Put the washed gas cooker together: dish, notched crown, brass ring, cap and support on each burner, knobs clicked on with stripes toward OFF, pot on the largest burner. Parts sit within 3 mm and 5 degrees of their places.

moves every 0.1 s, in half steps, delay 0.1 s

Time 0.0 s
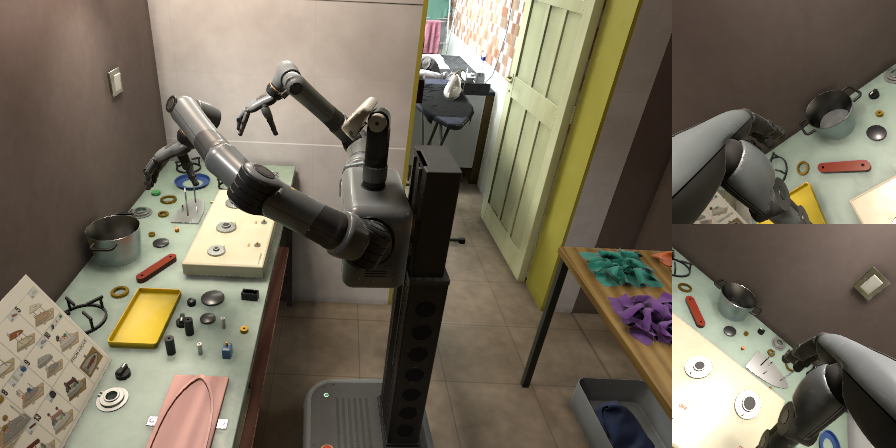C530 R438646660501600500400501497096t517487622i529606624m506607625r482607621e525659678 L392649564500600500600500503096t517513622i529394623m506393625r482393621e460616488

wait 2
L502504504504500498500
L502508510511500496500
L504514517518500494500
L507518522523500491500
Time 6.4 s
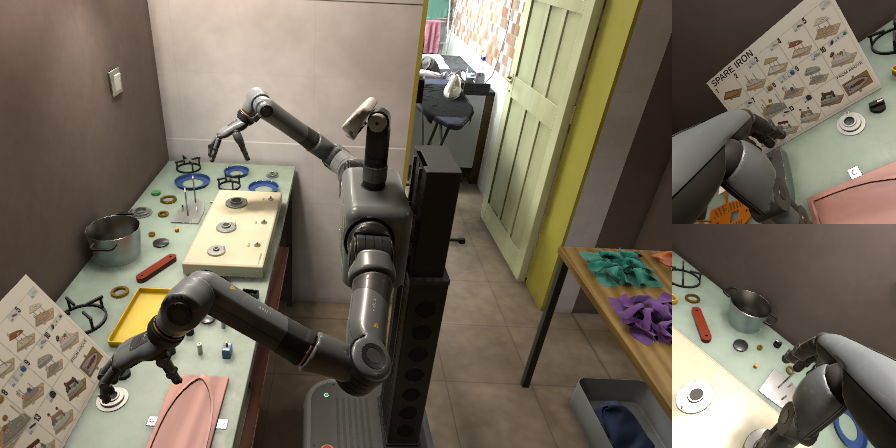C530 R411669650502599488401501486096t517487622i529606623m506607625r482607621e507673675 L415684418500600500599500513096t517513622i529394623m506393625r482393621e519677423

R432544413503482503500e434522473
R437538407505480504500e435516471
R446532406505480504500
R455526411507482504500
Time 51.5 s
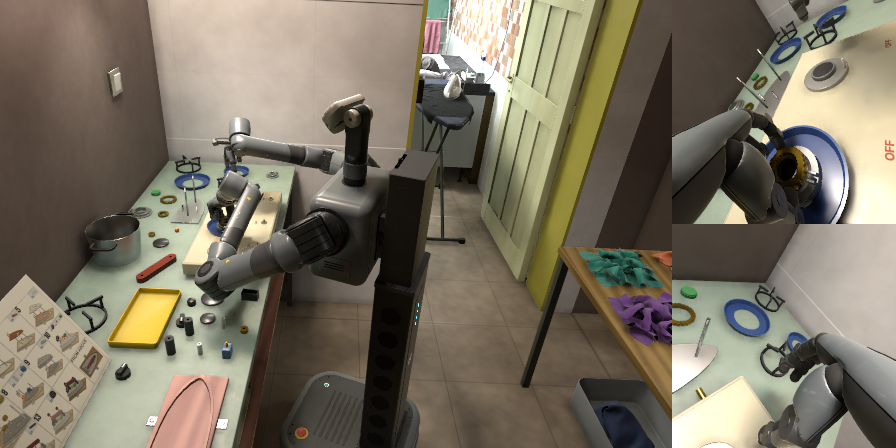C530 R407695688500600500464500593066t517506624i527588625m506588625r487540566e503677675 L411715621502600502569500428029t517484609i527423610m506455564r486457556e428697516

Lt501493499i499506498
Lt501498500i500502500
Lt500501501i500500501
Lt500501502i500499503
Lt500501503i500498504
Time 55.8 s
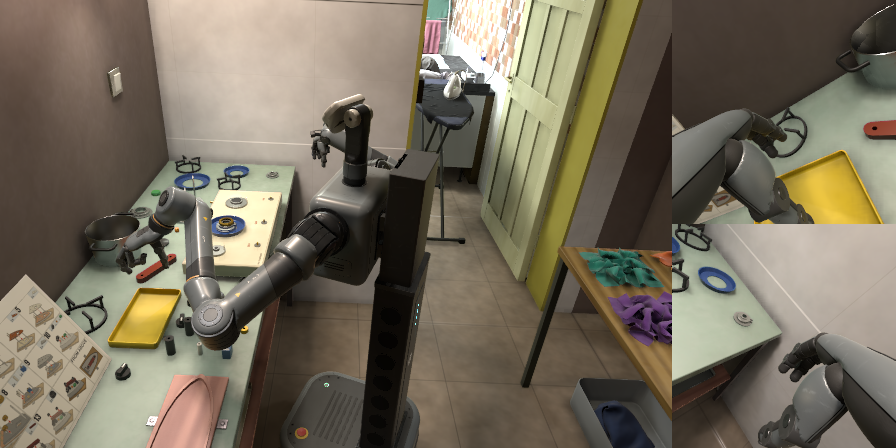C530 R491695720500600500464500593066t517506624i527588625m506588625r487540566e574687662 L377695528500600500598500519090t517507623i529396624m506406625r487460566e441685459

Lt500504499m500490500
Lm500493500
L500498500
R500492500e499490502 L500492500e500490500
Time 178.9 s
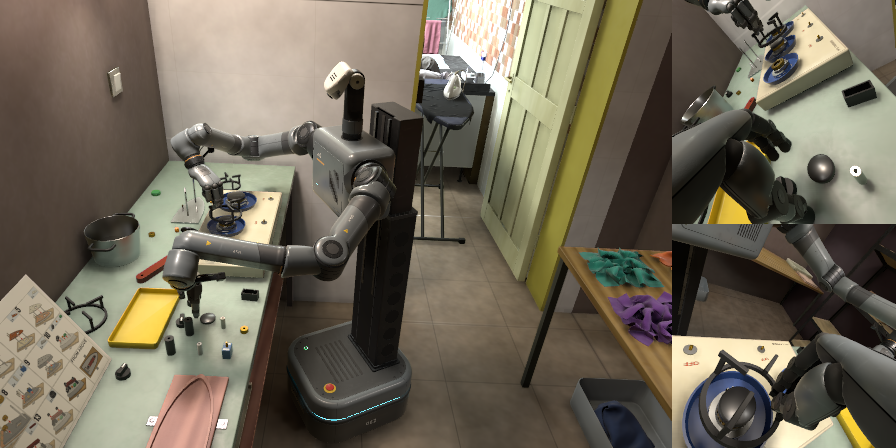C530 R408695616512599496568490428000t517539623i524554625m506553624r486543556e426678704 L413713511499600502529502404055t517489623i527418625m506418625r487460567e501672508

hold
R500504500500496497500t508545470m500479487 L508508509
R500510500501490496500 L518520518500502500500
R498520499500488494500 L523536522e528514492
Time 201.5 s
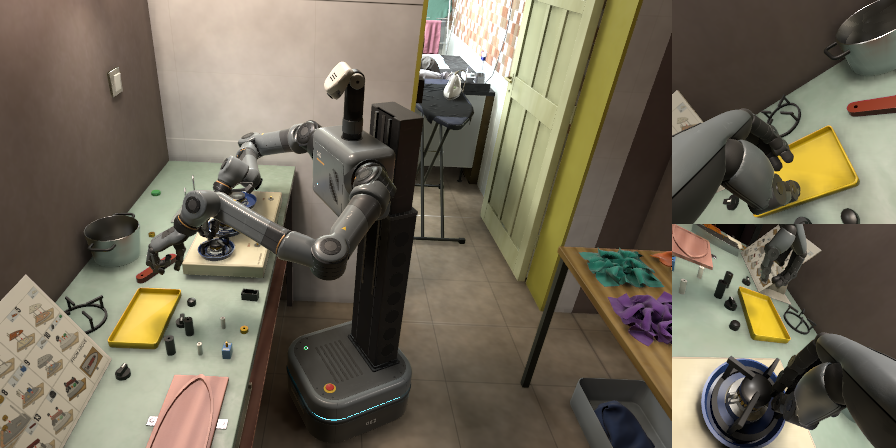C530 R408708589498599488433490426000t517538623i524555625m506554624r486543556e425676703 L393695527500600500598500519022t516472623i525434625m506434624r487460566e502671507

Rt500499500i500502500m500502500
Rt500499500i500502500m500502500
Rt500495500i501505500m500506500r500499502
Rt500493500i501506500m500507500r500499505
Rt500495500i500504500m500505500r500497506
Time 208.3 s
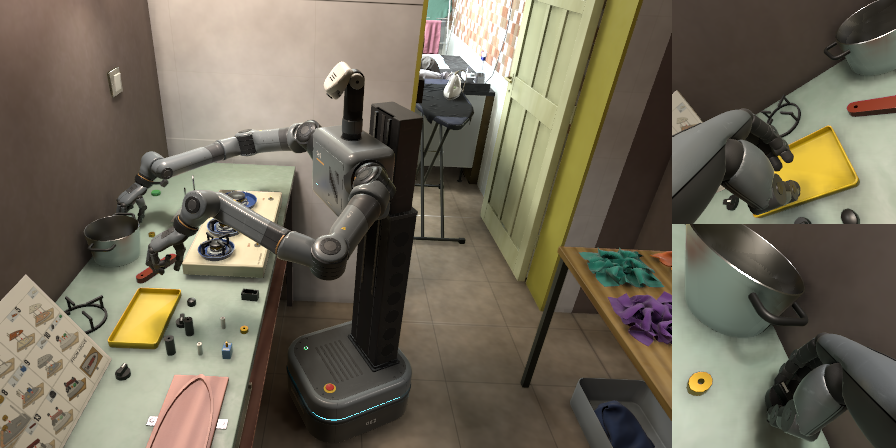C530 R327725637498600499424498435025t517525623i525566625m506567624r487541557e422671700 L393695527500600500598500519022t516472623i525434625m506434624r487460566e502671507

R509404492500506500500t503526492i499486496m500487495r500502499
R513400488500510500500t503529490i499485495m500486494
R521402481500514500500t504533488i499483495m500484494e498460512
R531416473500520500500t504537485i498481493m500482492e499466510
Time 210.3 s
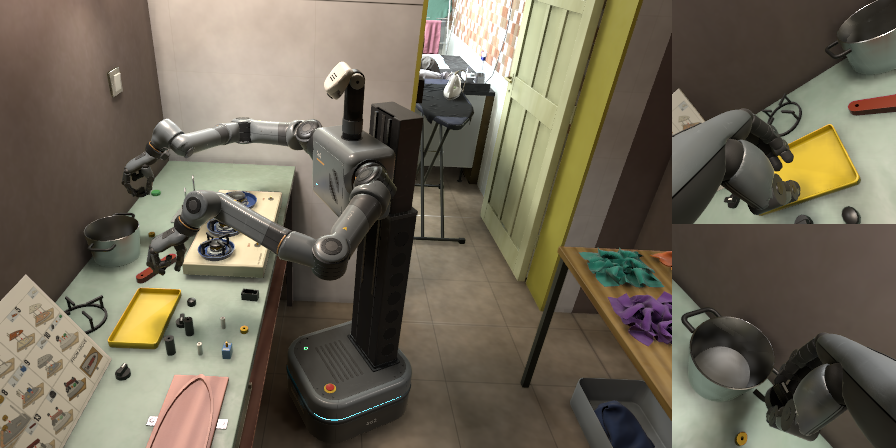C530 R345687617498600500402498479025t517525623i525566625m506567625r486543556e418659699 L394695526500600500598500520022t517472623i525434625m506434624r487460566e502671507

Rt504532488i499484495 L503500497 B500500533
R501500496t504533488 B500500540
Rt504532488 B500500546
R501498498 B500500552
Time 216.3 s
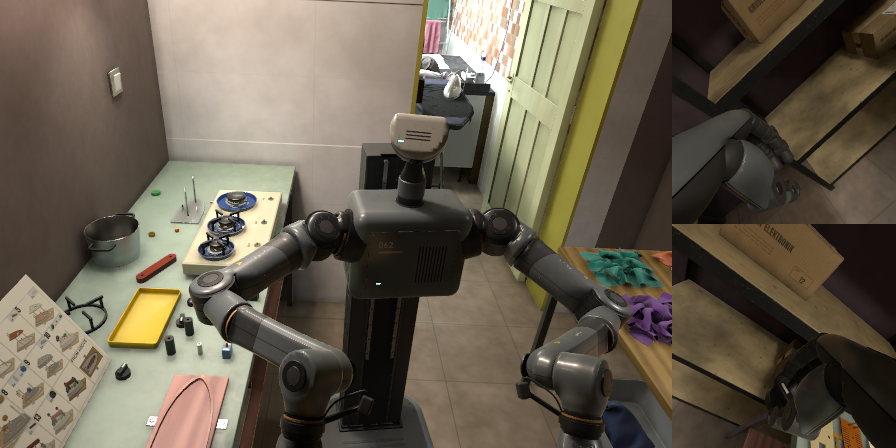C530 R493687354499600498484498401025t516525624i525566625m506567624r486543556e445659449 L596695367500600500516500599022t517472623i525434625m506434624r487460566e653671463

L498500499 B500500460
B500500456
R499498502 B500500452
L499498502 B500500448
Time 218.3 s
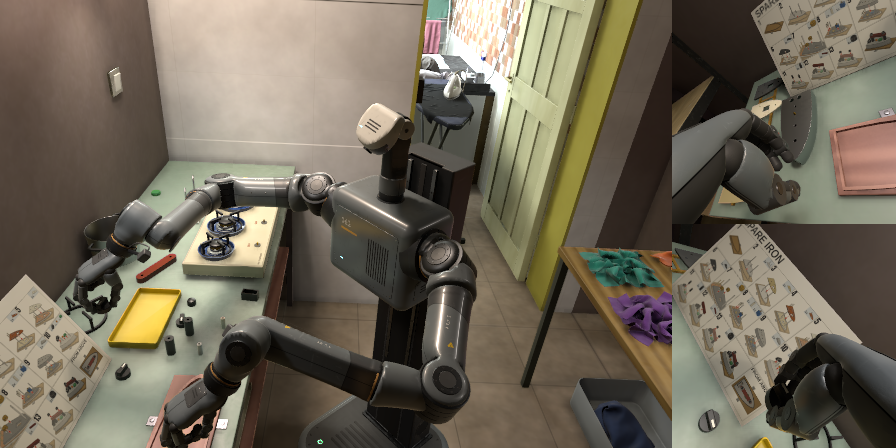C530 R371687479498600499409498459025t517525624i525566625m506567624r486543556e424659570 L438695400500600500591500540022t517472623i525434625m506434624r487460566e552671404

B500500412
B500500411
B500500411
B500500411
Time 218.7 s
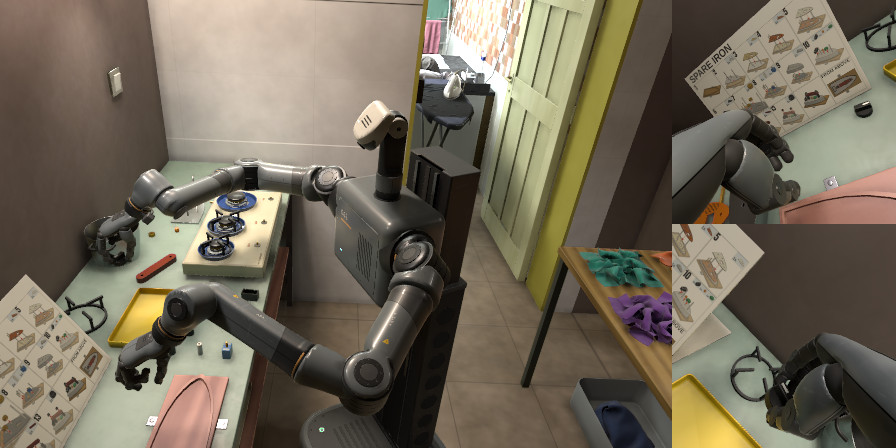C530 R364687527498600500401498484025t517525624i525566625m506567624r486543556e439659600 L408695433500600500599500515022t517472623i525434625m506434624r487460566e519671407

B500500412
B500500412
B500500413
B500500414
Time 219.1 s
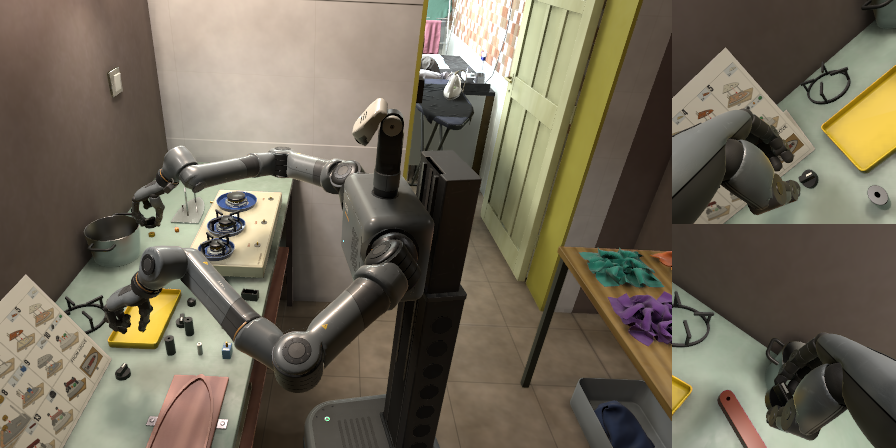C530 R370687575498600500401498511025t517525624i525566625m506567624r486543556e462659626 L388695473500600500599500489022t517472623i525434625m506434624r487460566e488671419

B500500415
B500500417
B500500419
B500500421
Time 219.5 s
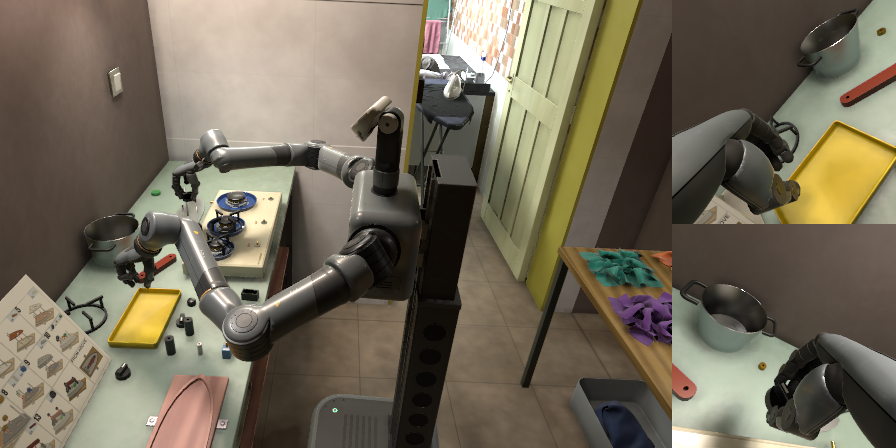C530 R387687618498600501406498535025t517525624i525566625m506567624r486543556e489659645 L379695515500600500593500464022t517472623i525434625m506434624r487460566e463671438

B500500422
R500500500 B500500424
B500500427
B500500430
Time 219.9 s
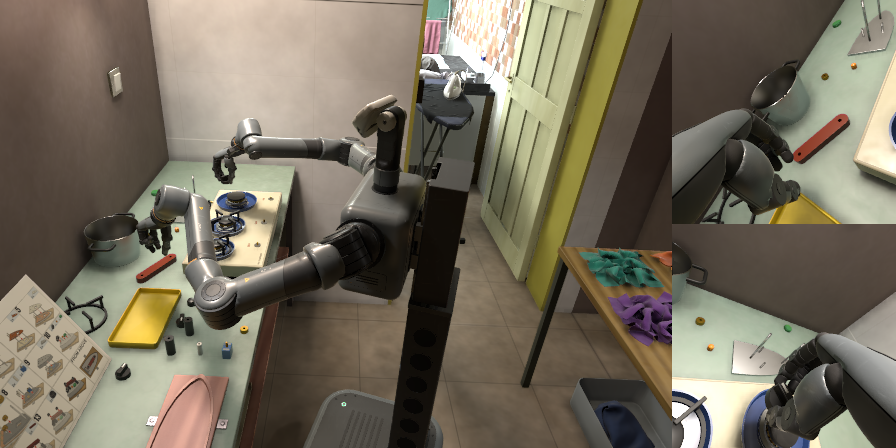C530 R412687653499600501417498556025t517525624i525566625m506567624r486543556e518659655 L380695554500600500582500443022t517472623i525434625m506434624r487460566e444671460

L500500497 B500500433
R500498497 B500500436
B500500439
Rt502528491 B500500443
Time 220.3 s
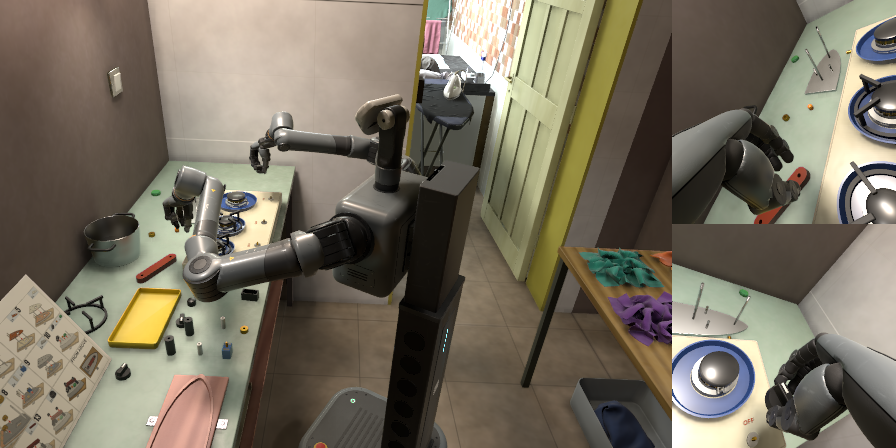C530 R440687677499600501430498571025t517525624i525566625m506567624r486543556e544659659 L389695587500600500570500428022t517472623i525434625m506434624r487460566e432671483

B500500446
B500500449
B500500453
B500500457
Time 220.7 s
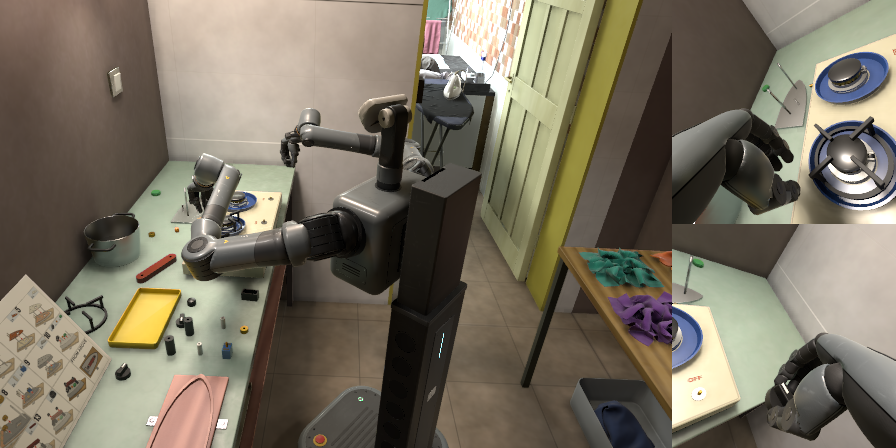C530 R465687693499600502442498582025t516525624i525566625m506567624r486543556e566659657 L400695612500600500557500418022t517472623i525434625m506434624r487460566e426671502

R498500499 B500500461
B500500464
L500500497 B500500468
B500500472
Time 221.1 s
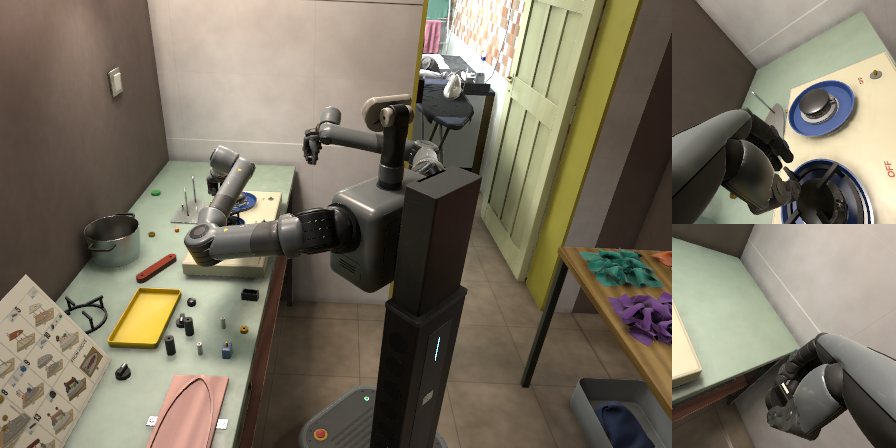C530 R485687701499600502452498588025t516525624i525566625m506567624r486543556e581659654 L411695628500600500547500412022t517472623i525434625m506434624r487460566e423671517

R498498499 L498500499 B500500477
B500500482
L498500499 B500500486
R497500497 B500500490
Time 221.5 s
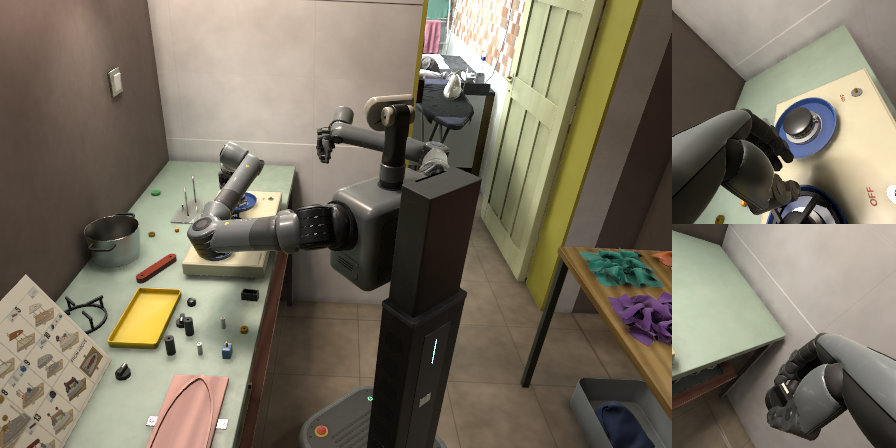C530 R496687705499600502458498591025t516525624i525566625m506567624r486543556e590659651 L418695637500600500541500409022t517472623i525434625m506434624r487460566e423671526

B500500493
hold
hold
hold
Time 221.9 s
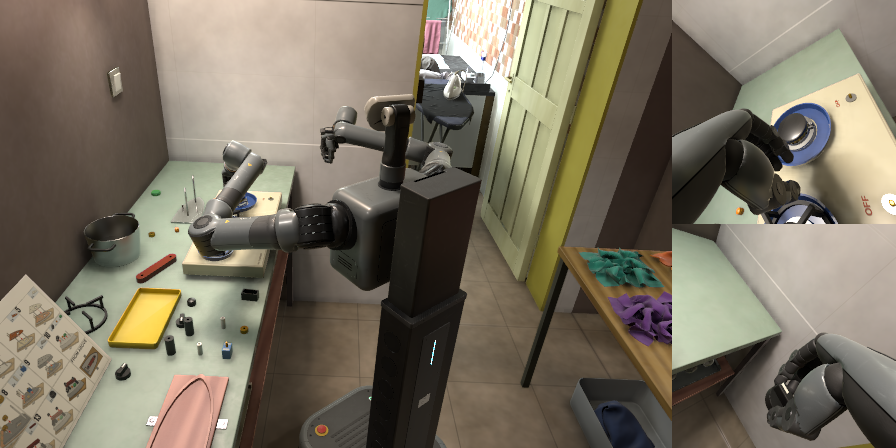C530 R499687706499600502460498592025t516525624i525566625m506567624r486543556e593659650 L420695639500600500540500408022t517472623i525434625m506434624r487460566e423671529

L495500490500494500500
L489502482500488500500
L484502473502480501500
L479502463502474501500
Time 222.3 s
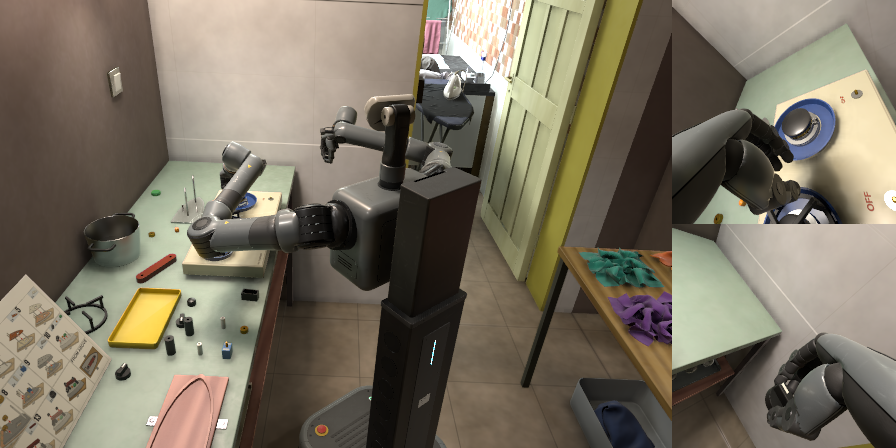C530 R499687706499600502460498592025t516525624i525566625m506567624r486543556e593659650 L418696637500600500545500411022t517472623i525434625m506434624r487460566e423671528

L472502453502468501500
L469502447502464501500
L469502444502462501500
L469502444500462500500
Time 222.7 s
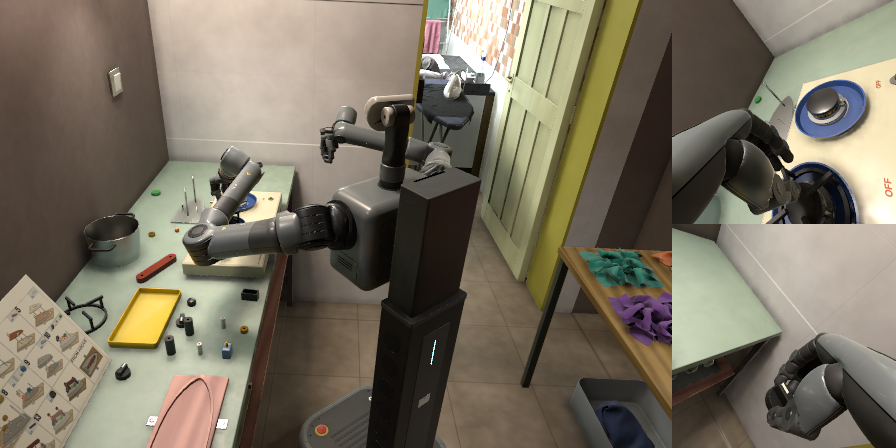C530 R499687705499600502460498592025t516525624i525566625m506567624r486543556e593659651 L412696626499600502566502425022t517472623i525434625m506434624r487460566e422672520

L469502444499462502500
R502500501 L467500446500462503500
L469500444500462503500e498492469
L468500442499462502500
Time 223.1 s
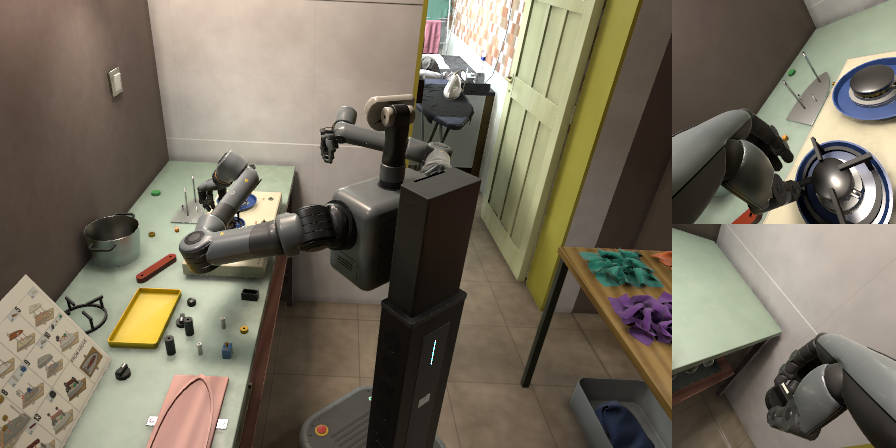C530 R499687706500600502460498592025t516525624i525566625m506567624r486543556e593659651 L405697614497600502585503447022t517472623i525434625m506434624r487460566e421673512

L467500440499462502500
L467500440500462503500
L468500442500462503500
L467500440499462502500
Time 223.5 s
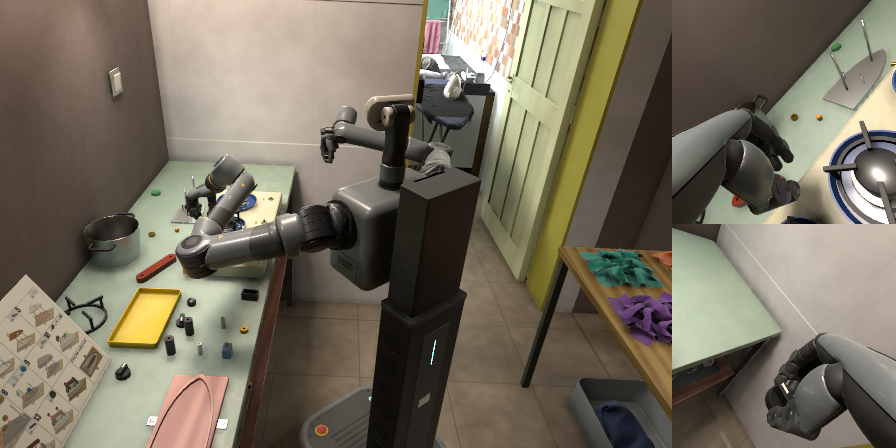C530 R499687706499600502460498592025t516525624i525566625m506567624r486543556e593659651 L398697601495600502596505473022t517472623i525434625m506434624r487460566e421672506

L465500439499462502500
L465500436499462502500e501488474
L465502436499462502500
R498498499 L465500433499462502500
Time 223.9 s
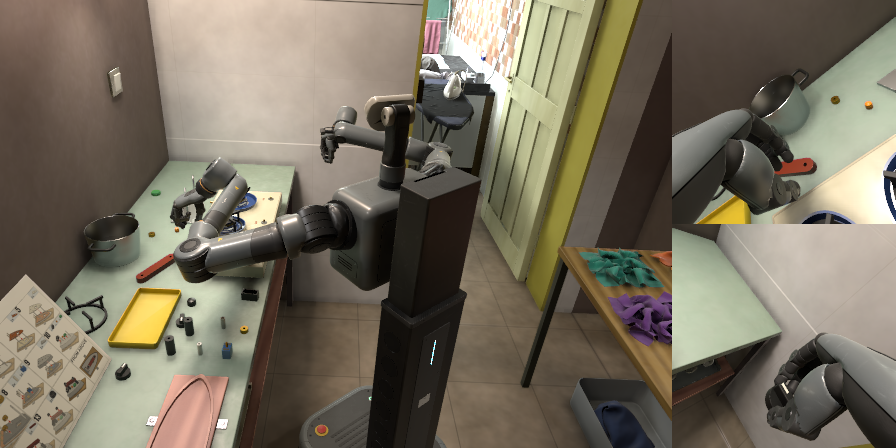C530 R499687706499600502460498592025t516525624i525566625m506567624r486543556e593659650 L390697588494600500600506502022t517472623i525434625m506434624r487460566e422671500

R501500498 L463502432499462502500
R498500499 L460502429499462502500e505490470
R500500500 L458504430497462503500e501468472
L457502427497462503500e500450466
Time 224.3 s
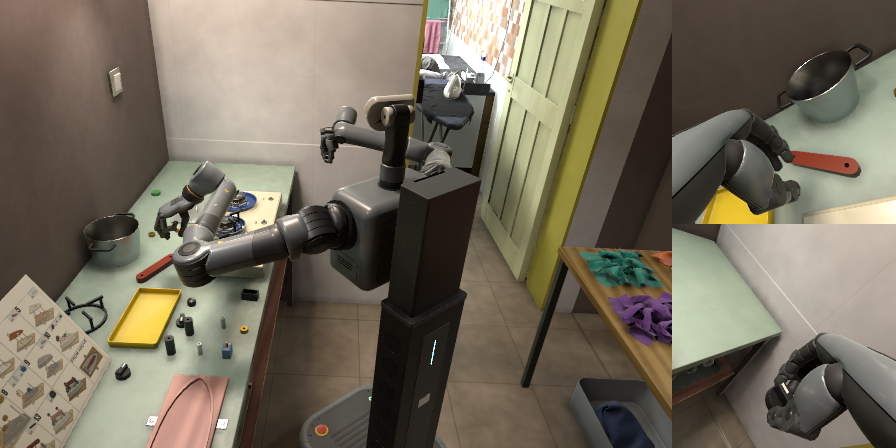C530 R498687705499600502460498592025t516525624i525566625m506567624r486543556e593659651 L382697573494600498595507530022t517472623i525434625m506434624r487460566e423669493

L456502423499462502500e503452466
L452506417499462502500e507468467
L446506415499462502500e508478472
L443508409499464502500
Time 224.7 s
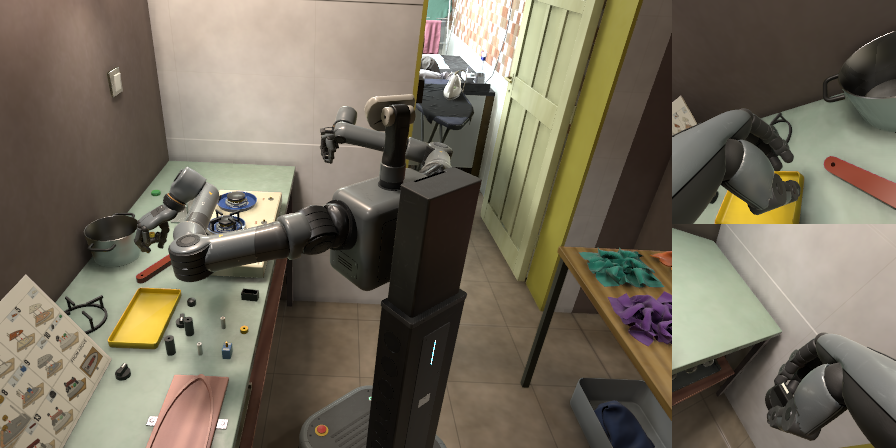C530 R499687706499600502460498592025t516525624i525566625m506567624r486543556e593659651 L371698556493600496583508556022t517472623i525434625m506434624r487460566e423660486

L442508408497468503500
L440510407497472500500
L439512408497478500500
L437514410499484502500
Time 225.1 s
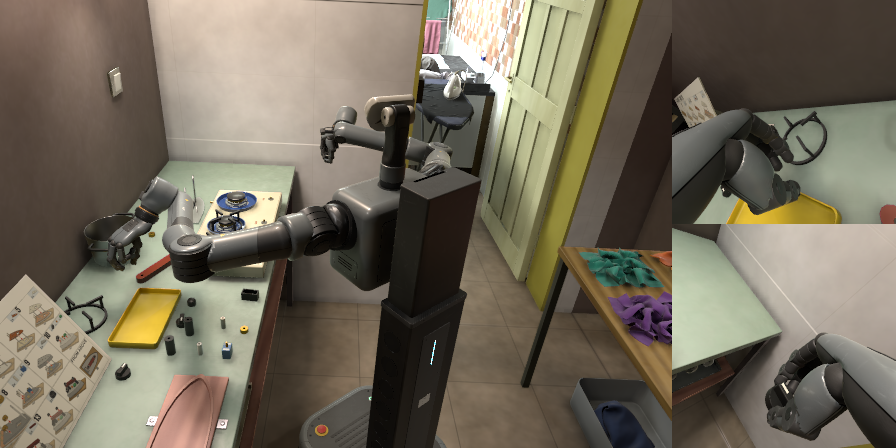C530 R499687706499600502460498592025t516525624i525566625m506567624r486543556e593659651 L358700536494600493567509574022t517472623i525434625m506434624r487460566e425656480

L435516410e511476475
L436518411e511478478
Rt504527491m500486494 L443522422
L452524436
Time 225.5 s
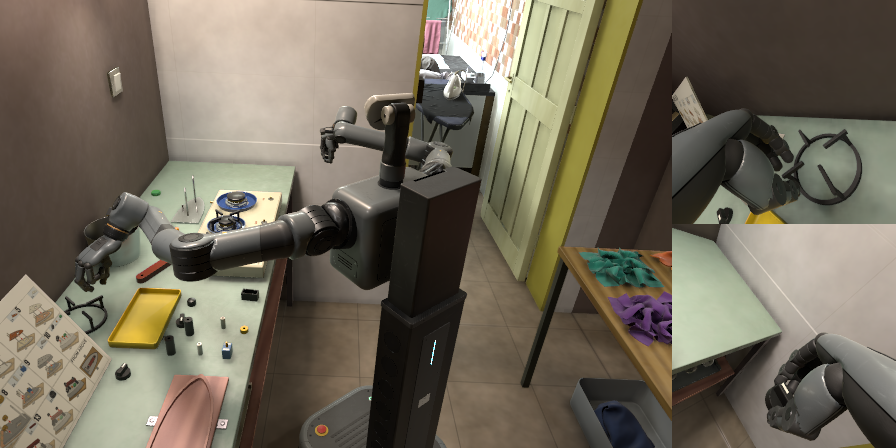C530 R499687706499600502460498592025t516525624i525566625m506567624r486543556e593658650 L344704516494600493563509577022t517472623i525434625m506434624r487460566e428652475

L465524457
L480520475
Rt503528490m500486494 L492512488
hold
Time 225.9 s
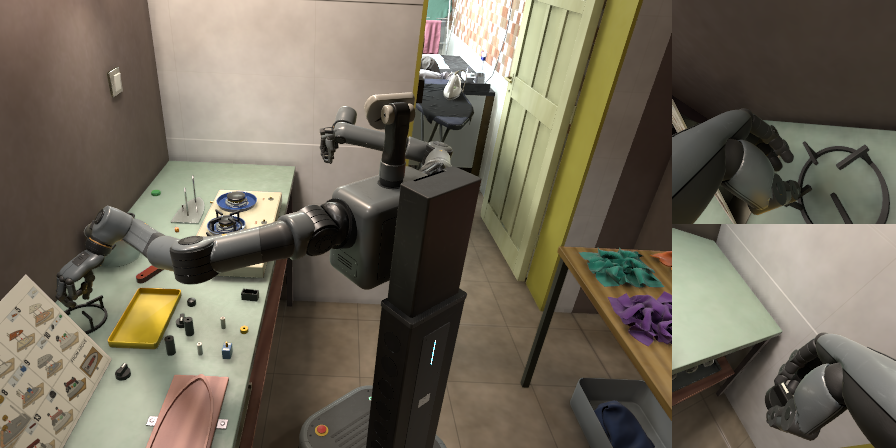C530 R499687705500600502460498592025t517525624i525566625m506567624r486543556e593658650 L337708508494600492563510577022t517472623i525434625m506434624r487460566e428653474

L502500501
Rt503529490i499486496m500485494
Rt503530490
Rt503530489i499485495
hold
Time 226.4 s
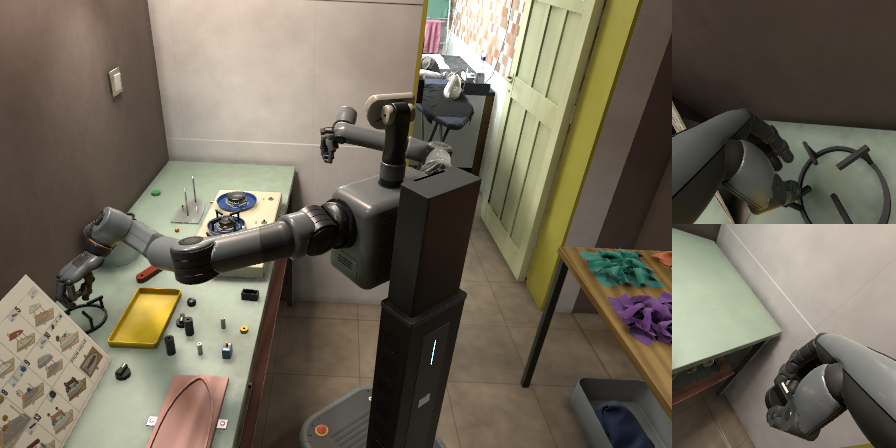C530 R499687706499600502460498592025t517525624i525566625m506567624r486543556e593658650 L337709508494599492564510577022t517472623i525434625m506434624r487460566e428653474

Rt503529490 L502500501
L500500500500498500500
hold
Ri499486496
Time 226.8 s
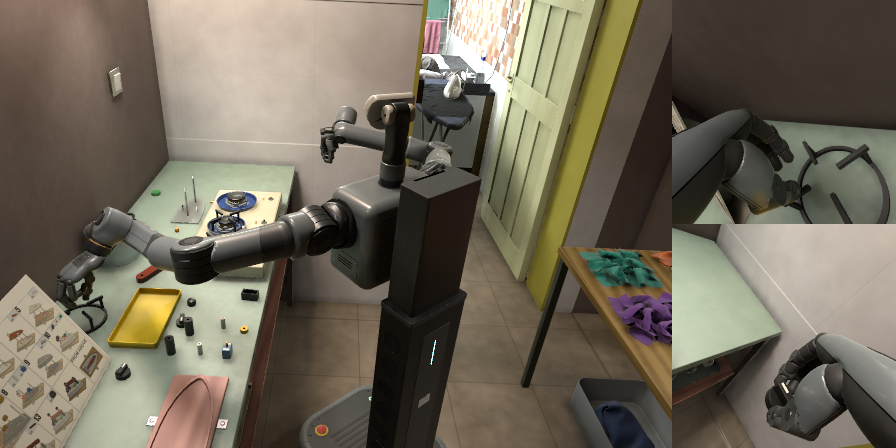C530 R499687705499600502460498592025t516525624i525566625m506567624r486543556e593658650 L337709508494599492563510577022t517472623i525434625m506434624r487460566e428654474

hold
L506506500
L513516498
Rt503528491i499487496m500486494 L514524496
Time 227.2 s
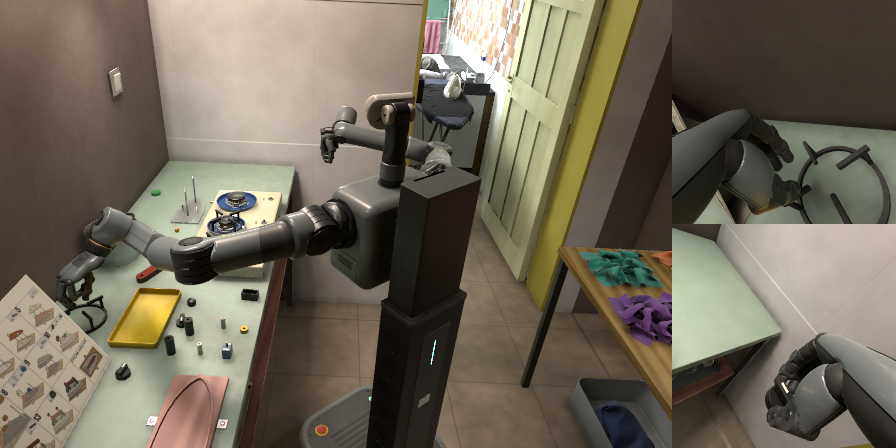C530 R499687706499600502460498592025t516525624i525566625m506567624r486543556e593658650 L338709508494599492563510577022t517472623i525434625m506434624r487460566e428654474

L510528498
L504530498
L502530501500502500500
Rt502527491 L502524501
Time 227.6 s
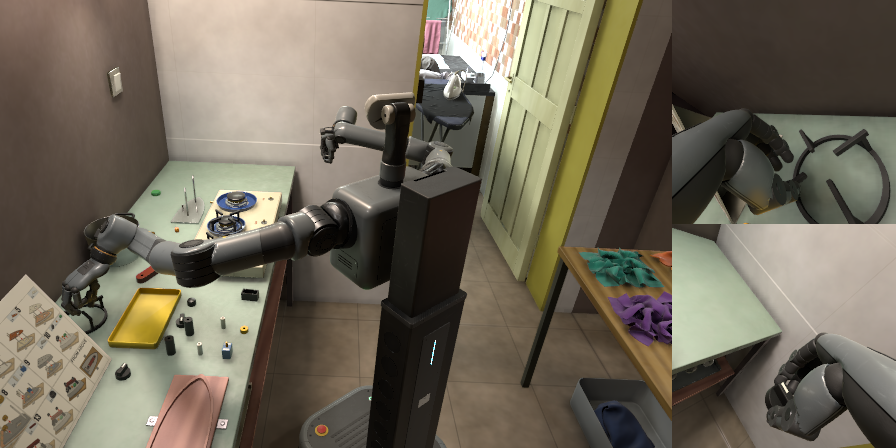C530 R499687705499600502460498592025t516525624i525566625m506567624r486543556e593658650 L340715508494600492563510577022t517472623i525434625m506434624r487460566e429655473

L500518500
L500512500
hold
hold
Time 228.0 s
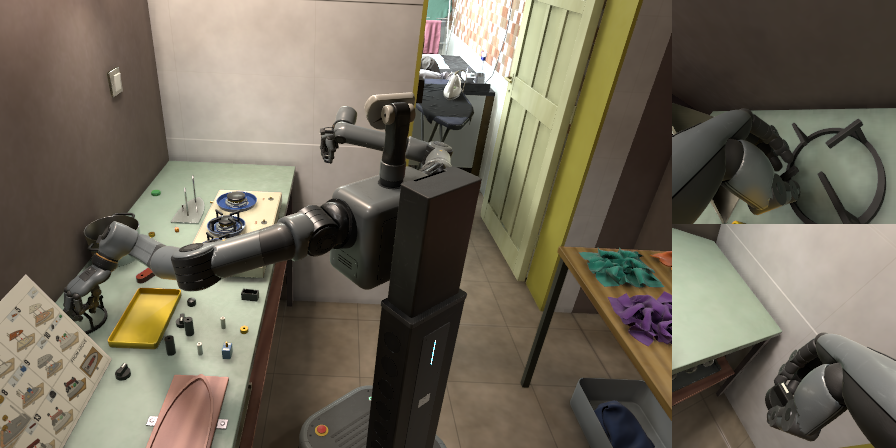C530 R499687705499600502460498592025t516525624i525566625m506567624r486543556e593658650 L340719508494600492564510577022t517472623i525434625m506434624r487460566e429657474

Lt500497500i500503500m500503500
Lt500495500i500505500m500505500
hold
Lt500496500i500505500m500505500
Lt500496500i500505500m500505500
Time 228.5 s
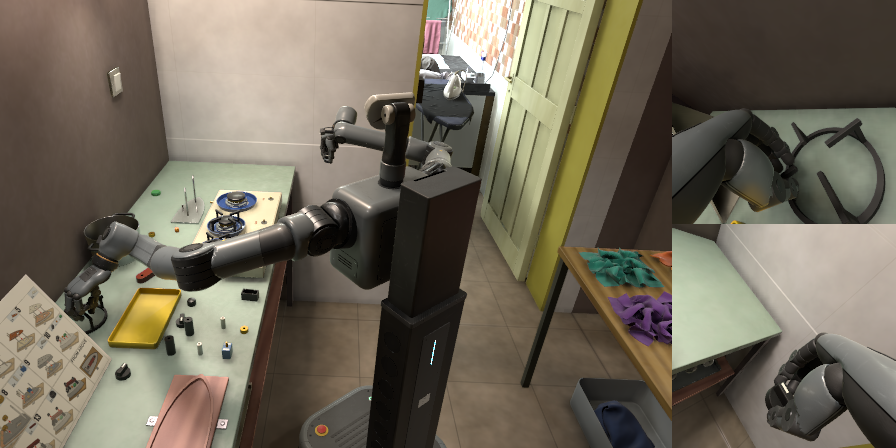C530 R499687705499600502460498592025t516525624i525566625m506567624r486543556e593658650 L340720508494599492564510577014t517468623i525438625m506438625r487460566e429658474

Lt500496500i500505500m500505500
Lt500496500i499505500m500505500
Lt500496500i499505500m500505500
Lt500498500i499506500m500499500
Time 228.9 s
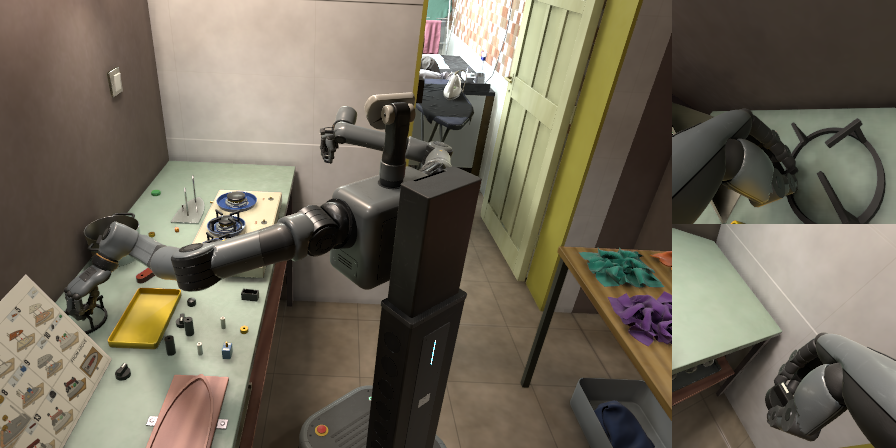C530 R499687705499600502460498592025t516525624i525566625m506567624r486543556e593658650 L340719508494599492564510577005t517464624i524443625m506443625r487460566e429657474

Lt502481493i499509496m500508495r500500499
Lt506463480i499518490m500517489r500500497
Lt509452467i498525485m500523485
Lt509455469r500500497
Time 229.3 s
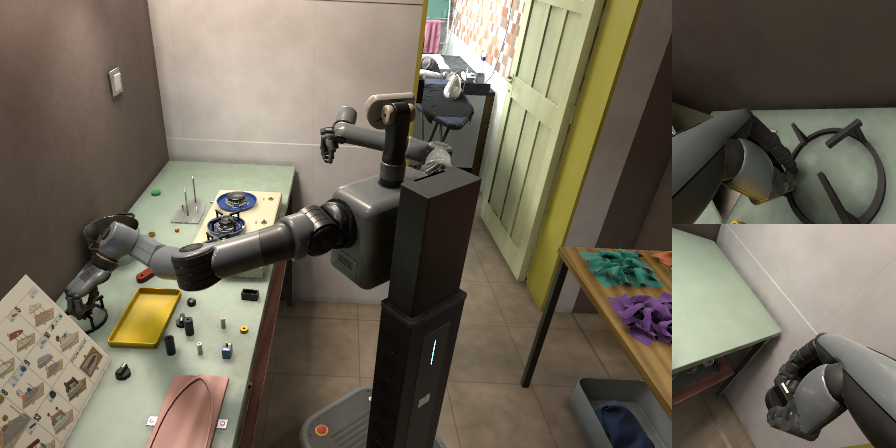C530 R499687706499600502460498592025t516525624i525566625m506567624r486543556e593658650 L340720508494600492564510577000t516462623i524445625m506445624r487460565e429658474

Lt509455469i498527485m500524485r500500497
hold
Lr500500497
L501498498
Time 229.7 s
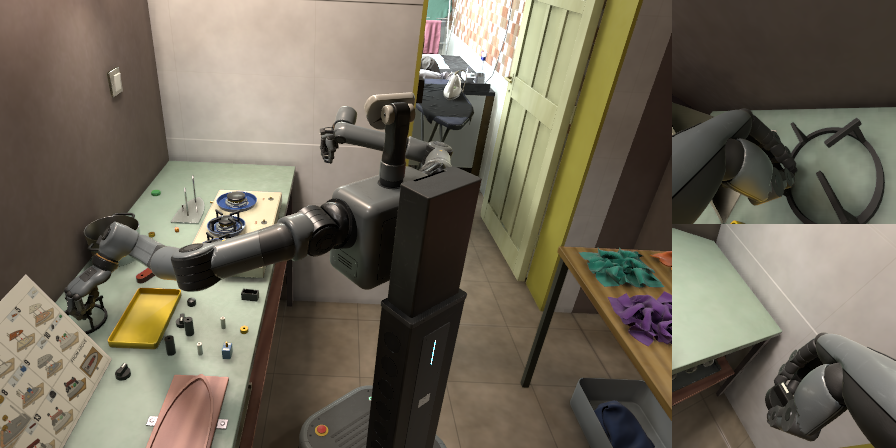C530 R499687705500600502460498592025t516525624i525566625m506567624r486543556e593658650 L340720508494599492564510577000t515460622i524445624m506445624r487460561e429658474

Lr500500497
L500496500
L500482500
L500464503r500499499
L505442510500502500500
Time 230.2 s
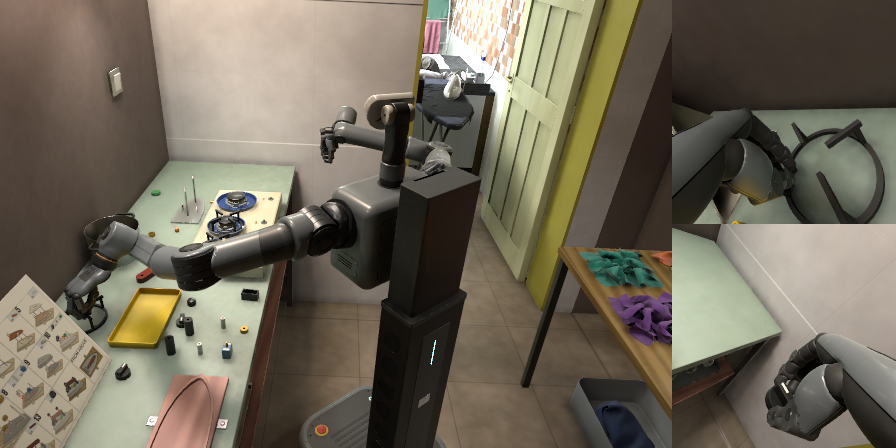C530 R499687705500600502460498592025t516525624i525566625m506567624r486543556e593658650 L340718508494599492564510577000t515460622i524445624m506445624r487460558e429657473

L510424522502506501500
L519418545502514501500r500499499
L529424567502522501500
L535438585502526501500
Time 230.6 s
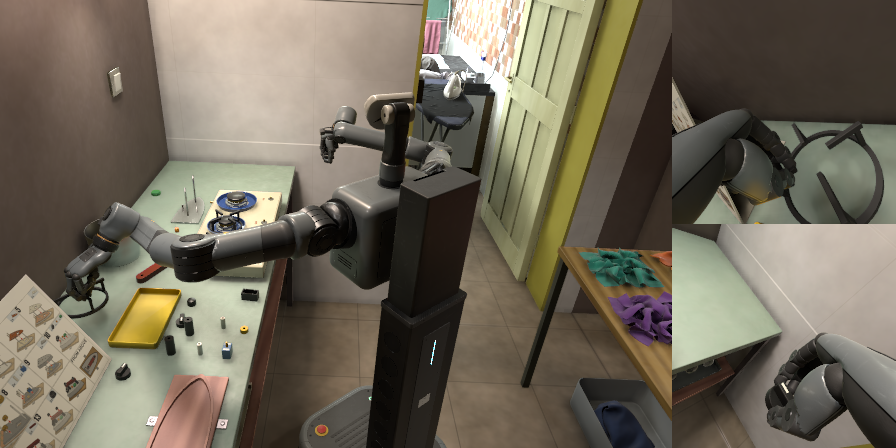C530 R499687705500600502460498592025t516525624i525566625m506567624r486543556e593658650 L342704513493599493568510573000t515460622i524445625m506445624r487459557e429650472

L540452592502528501500e496488507
L542462599502530501500e494496510
L542466599503532500500e489508519
L543472600503532500500t511456470r500499500
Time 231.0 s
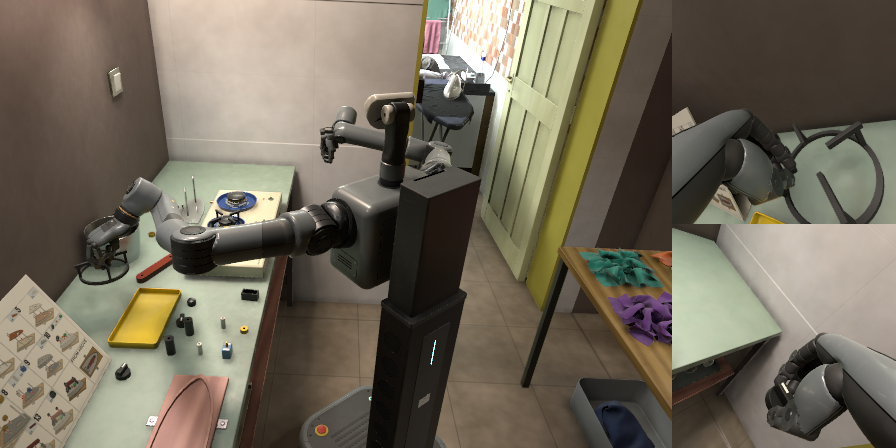C530 R499687706500600502460498592025t516525624i525566625m506567624r486543556e593658650 L350693532490599495581511557000t515460622i524445624m506445624r487458557e429646474

L543476600503532500500
R500498500 L543482600503532500500
L543484600503532500500
L544486603504532501500
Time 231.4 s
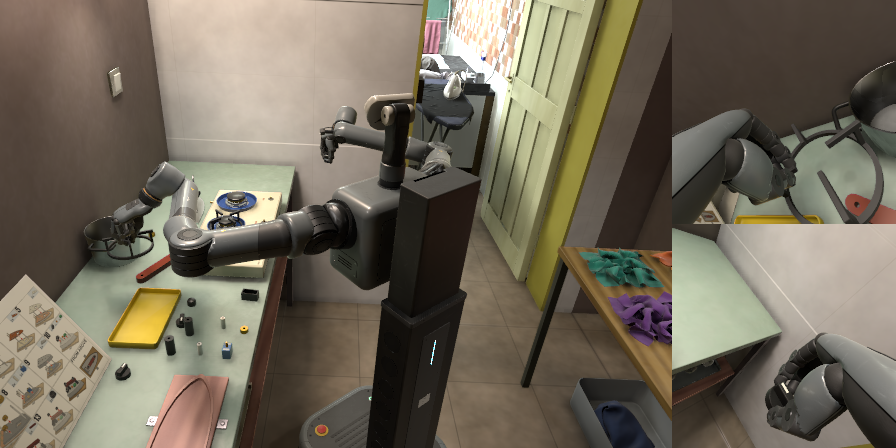C530 R499687706500600502460498592025t516525624i525566625m506567624r486543556e593658650 L360689554490599498593510536000t516460622i524445625m506445624r486457557e425653480

R503500500 L545490604504534501500
L546492603503534500500
L546492603503532500500e486518556
L545494601503532500500
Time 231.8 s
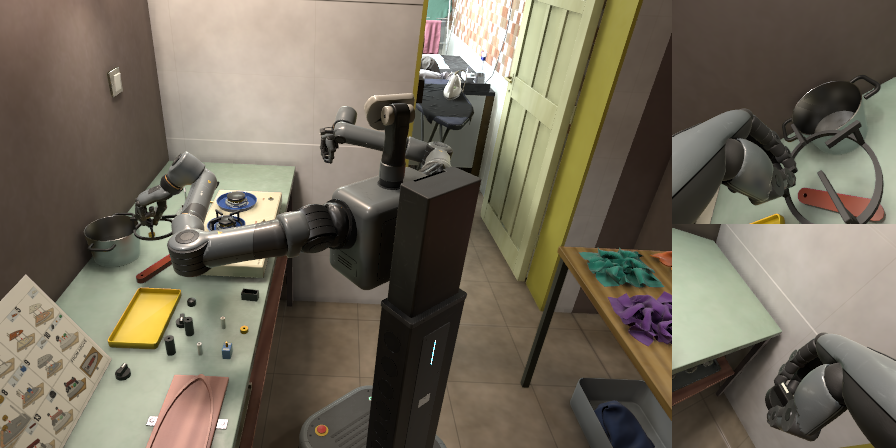C530 R499687706500600502460498592025t516525624i525566625m506567624r486543556e593658650 L370687576490599502599510512000t516460622i524445625m506445624r486457557e422660491

L545496601504532501500
L545498601504532501500
L545498601503532500500
L545500601503534500500
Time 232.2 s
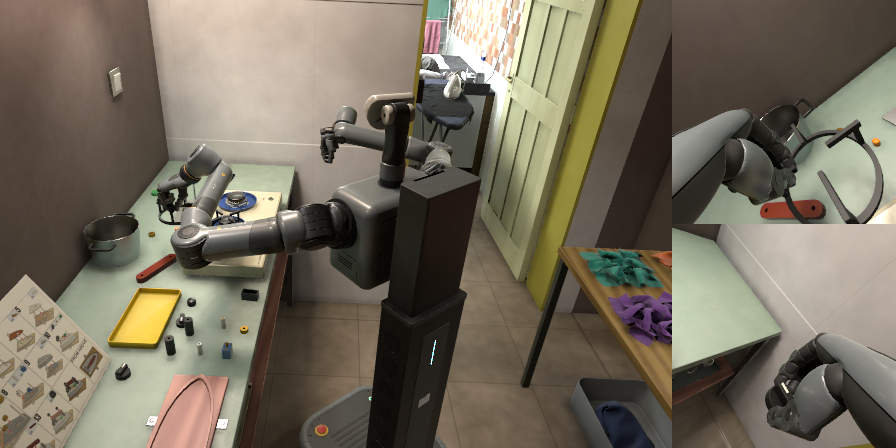C530 R499687706500600502460498592025t516525624i525566625m506567624r486543556e593658650 L379686599490599506599510489000t516460622i524445625m506445624r486457557e420664505

L545500601503534500500
L545500601504532498500e505502565
L545502601504532498500i498528484m500523486
L543504600504532498500
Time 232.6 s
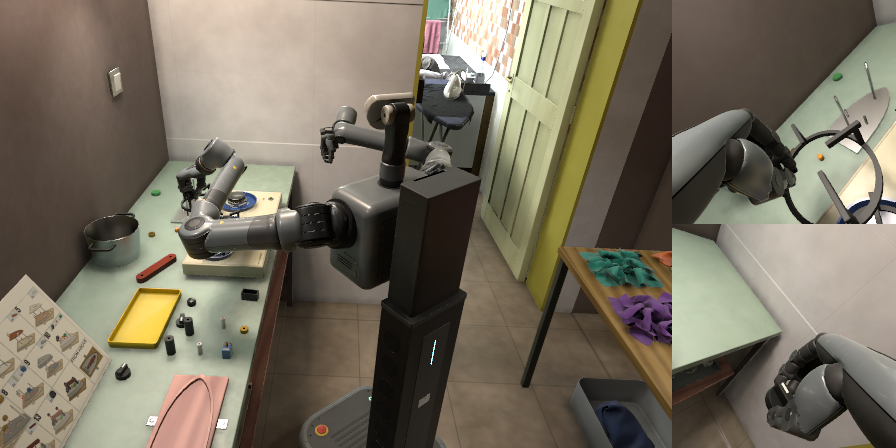C530 R499687706500600502460498592025t516525624i525566625m506567624r486543556e593658650 L389687621493599509593510465000t516460622i524445625m506445624r486457557e420666520

L543506600504532498500
L543508600503532500500
L543510600503532500500
L540512589504530498500
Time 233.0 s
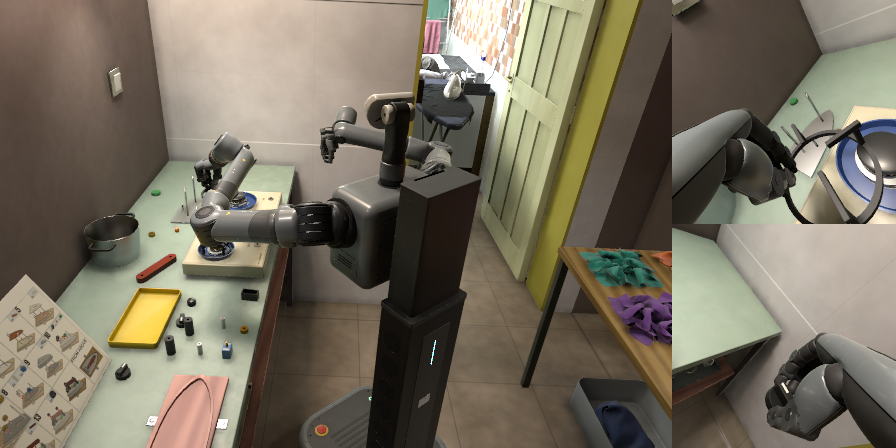C530 R499687706500600502460498592025t516525624i525566625m506567624r486543556e593658650 L399688644496599511582509443000t516460622i524445624m506445624r486457557e424666536

L533512575504524498500e522494548
R498498499 L521516549503516500500
L511516528503510500500
R500498497 L504510511
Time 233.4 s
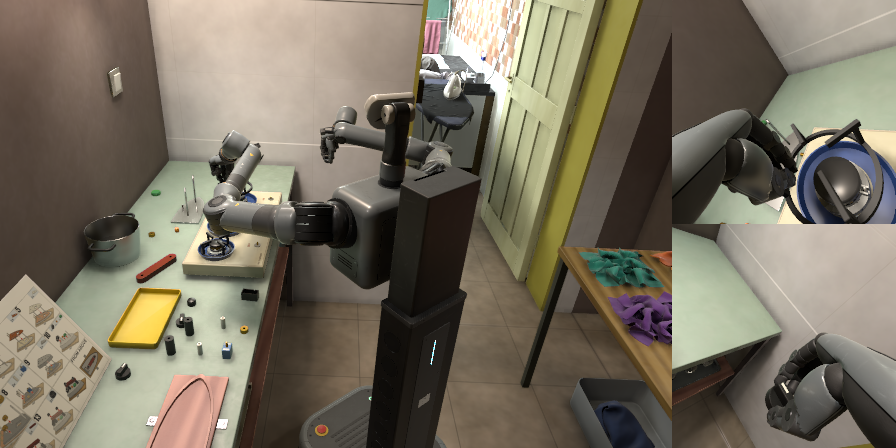C530 R499687706499600502460498592025t516525624i525566625m506567624r486543556e593658650 L406691660499599512570510429000t516460622i524445624m506445624r486457557e429665548

hold
hold
hold
hold
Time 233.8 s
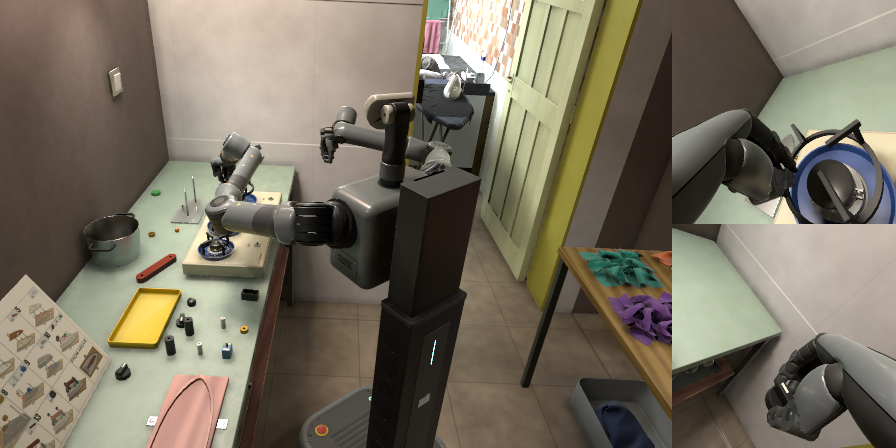C530 R498687705500600502460498592025t516525624i525566625m506567624r486543556e593658650 L407693662499599513569510428000t516460622i524445624m506445624r486457557e430666549

hold
hold
hold
R503498500 L501512496499504502500
L500526494499506504500
